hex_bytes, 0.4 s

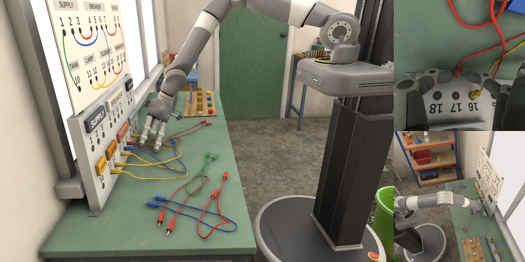R -231 461 964, -49 85 -20, 26 -8 -96, 23, tips 0 -24 158, 30 122 159, 0 22 160, -30 125 157. Camera 479, -2 41 91, 100 4 0

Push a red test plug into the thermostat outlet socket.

7FD7F0896800800800DAE800800800800800800800800800800800800
